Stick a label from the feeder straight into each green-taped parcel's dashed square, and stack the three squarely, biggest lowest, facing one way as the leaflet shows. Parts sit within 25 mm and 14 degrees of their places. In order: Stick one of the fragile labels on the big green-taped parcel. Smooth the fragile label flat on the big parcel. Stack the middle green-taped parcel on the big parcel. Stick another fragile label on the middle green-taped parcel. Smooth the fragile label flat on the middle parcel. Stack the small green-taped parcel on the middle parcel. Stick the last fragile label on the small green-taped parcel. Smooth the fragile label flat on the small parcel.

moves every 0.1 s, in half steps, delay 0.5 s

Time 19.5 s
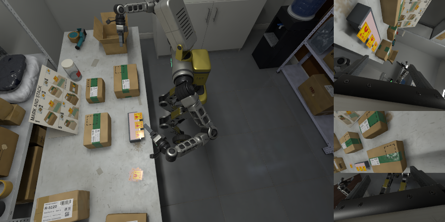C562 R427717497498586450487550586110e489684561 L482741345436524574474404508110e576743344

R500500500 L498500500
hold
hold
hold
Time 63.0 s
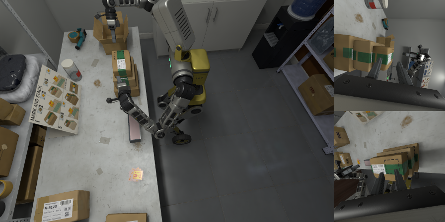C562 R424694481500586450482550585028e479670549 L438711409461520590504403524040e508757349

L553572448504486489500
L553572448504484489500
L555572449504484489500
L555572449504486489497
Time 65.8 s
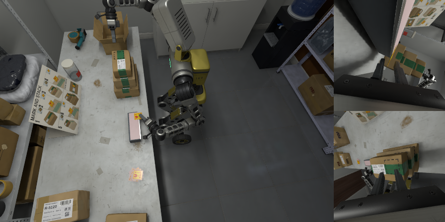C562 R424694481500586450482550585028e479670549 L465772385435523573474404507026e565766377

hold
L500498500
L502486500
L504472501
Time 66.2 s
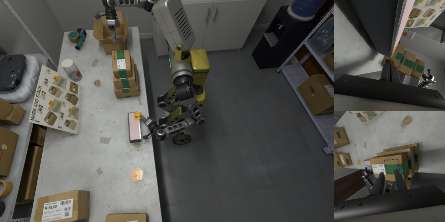C562 R424694481500586450482550585028e479670549 L465772385435523572474404507001e565766377

L504464501
L502466500
L502480500
hold
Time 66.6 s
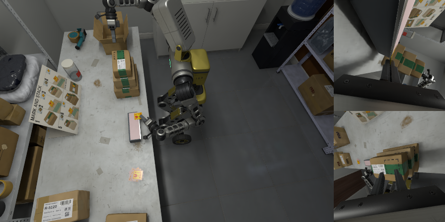C562 R424694481500586450482550585028e479670549 L465771385435523572474404506001e565766377

hold
L500500500
R500500500500500500494 L498496502
R499506492 L493484505497502504500e486506498
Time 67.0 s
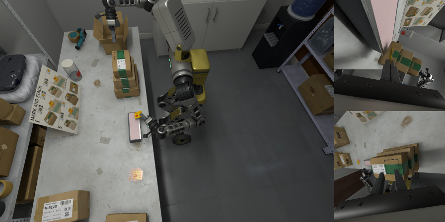C562 R424694481500586450482550585028e479670549 L465764385435524572473404507001e565765375

R499512480500500498484 L485466508495506505500e474508487
R500522462 L471440513494510509500
R502526452500498500494 L462418520491514515500
R503522458 L458408523491516517500
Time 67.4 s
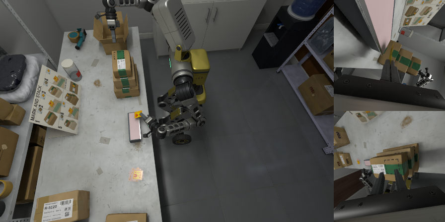C562 R424694481500586450482550585024e479670549 L465763385435523572473404507001e565765375

R500514474 L457404525491516517500
R500508488 L457404527491516517500
L457404527491516517500e389486451
R500500500 L458406533492514513500
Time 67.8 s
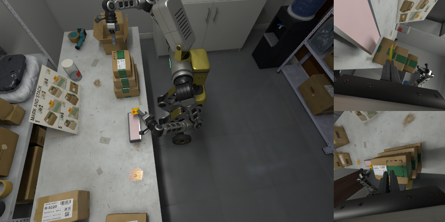C562 R424698473501586450481549585000e476670546 L460751388439522576482403514001e556768368

L458410542494510509500
L460416554496506501500
L463424565497502495500
L469436578500498488500e395458509
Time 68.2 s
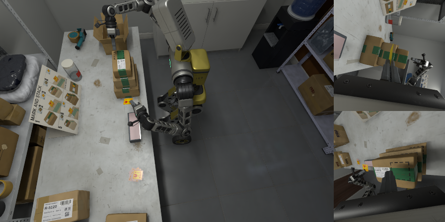C562 R424701469501586450481549585000e475670545 L450729394446521582496403522001e533766355

L473446587503494482500e400460528
L478458594504488476500e409460537
L484470597505486470500e414460550
L488478597508484467500
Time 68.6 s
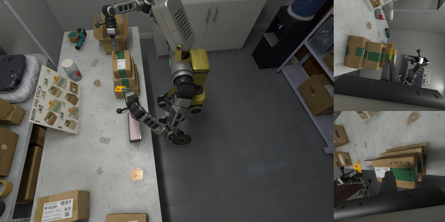C562 R424700469501586450481550585000e475670545 L441711406450524583499404527001e508757349

L490484596508482467500
L492488594508482467500
L492490594508484467500
L492494598507486471500
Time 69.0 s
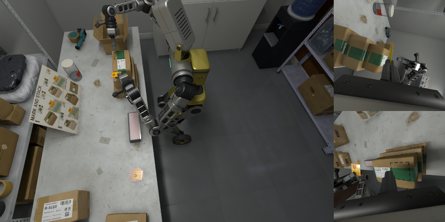C562 R424700469501586450481550585000e475670545 L436701426449531580480405524001e487748357

L492500598504486474500
L491514592503490482500
L490524583504496490500
L491526563503498496500
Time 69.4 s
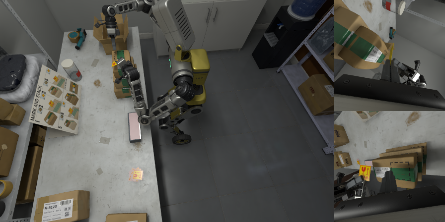C562 R424700469501586450481550585000e475670545 L434698447448541575454413515001e473739373

L495522542
L499512520
L499504506
hold
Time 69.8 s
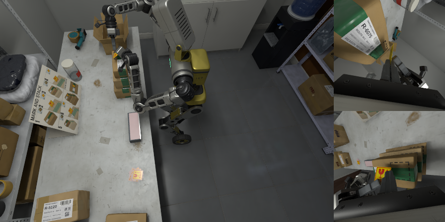C562 R424700469501586450481550585000e475670545 L431700467448546572441420509001e469735388

hold
R500512500e504498503 L500508500
R500528500 L500516500
R500544498 L500524498
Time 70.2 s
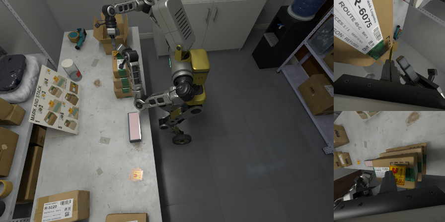C562 R424700469501586450481550585000e475670545 L431703472448546572441420508001e470736392

R500554500 L500526498
R500548500 L500518500
R500534500
R500516500
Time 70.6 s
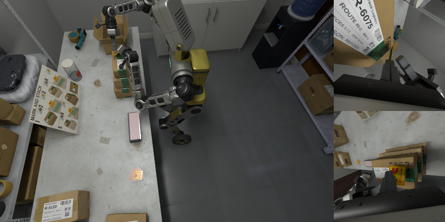C562 R424703469501586450481550585000e475670545 L430705473448546572441420508001e471738391

R500510500500500500500 L500500500500500498512
hold
hold
hold
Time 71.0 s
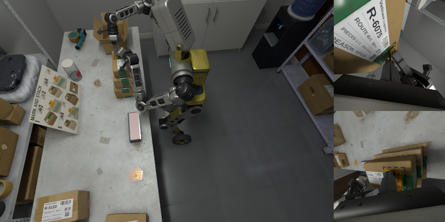C562 R424713469501586449481550585000e475674547 L431709472448546572441420508001e472740390

hold
hold
L500500500
L511500496
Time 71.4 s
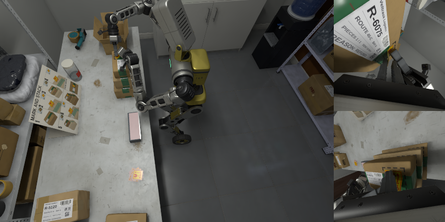C562 R424713469501586449481550584000e475675547 L431709472448546572440420508012e472740390

L524496490
L538490480
R500506500 L544484469
R500496500 L543472452
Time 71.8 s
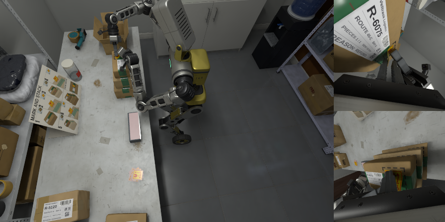C562 R424713469501586449481550584000e475675547 L431709472448546572440420508012e472740390

R504486501 L539462440
R526484504e518488511 L532460430e488478465
R547490508 L524464431
R535508506 L514478456
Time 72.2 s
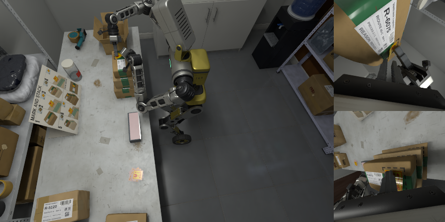C562 R424713469501586449481550584000e475675547 L438707468448546572440420508012e473741388

R514524502
R502520500
R500508500 L500500498
R498498500 L501498492
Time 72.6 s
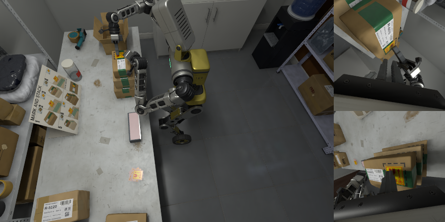C562 R430711470501586449481550585000e479673550 L446698453448546572440420508012e471738382

R498486500 L500496486
R500474500 L501494484e499494484
R502472500 L502494486e498490477
R500484498 L502496490
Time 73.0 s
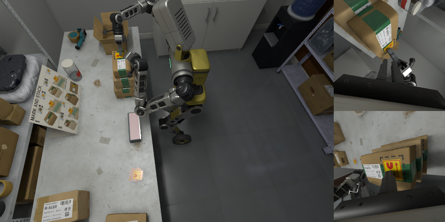C562 R432713470500586449481550584000e480675551 L446698451448546572440420508012e471737381

hold
L500500500
hold
R500498502 L500500498500500500515
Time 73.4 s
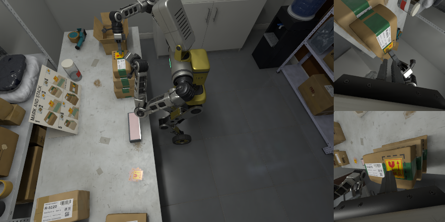C562 R432708471501586449481550585000e480673551 L447696448448546572440420508012e471736378

R499486506 L498498488
R498472514 L495494471500500500535e503492472
R496452524 L490486450e503484444
R496440534500500500523 L485482433500500500538e509478424
R498450536 L484480426e514482431
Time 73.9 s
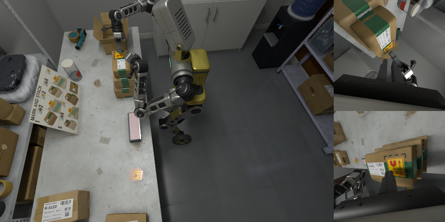C562 R431708470501586449481550585000e479673551 L447696448448546572440420508026e470736377

R500466536500500500540 L485482431500500500520
R504478539500500500532 L489486445
R505486543500500500540 L492490462
R505490543500500500533 L495494481
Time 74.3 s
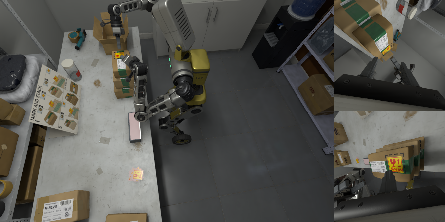C562 R431698476501586449481550584000e481671551 L444694437448546572440420508090e472733366

R505490543500500500530e518500513
R505492539
R505494531
R501498516
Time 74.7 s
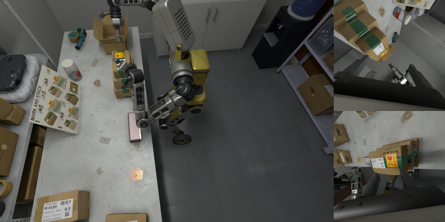C562 R431692484501586449481550584080e484671554 L442690425448546572440420508110e474732358

R499498504
hold
hold
hold
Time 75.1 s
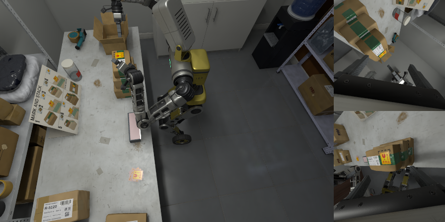C562 R433691493501586449481550584110e488672557 L442690424448546572440420508110e474731357

hold
hold
hold
hold
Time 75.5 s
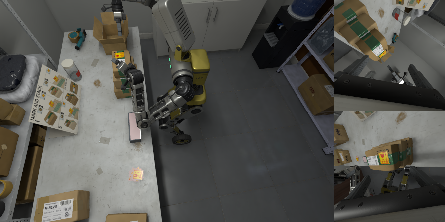C562 R433690493501586449481550584110e488672557 L442690424448546572440420508110e474731357

hold
hold
hold
hold
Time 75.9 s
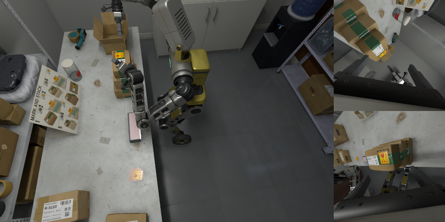C562 R433690493501586449481550584110e488672557 L442690424448546572440420508110e474731357

hold
hold
hold
hold
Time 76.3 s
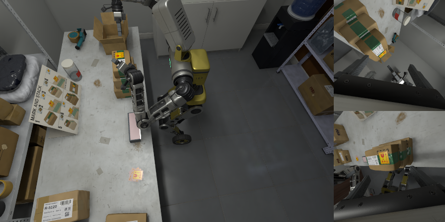C562 R433690493501586449481550584110e488672557 L442690424448546572440420508110e474731357

done
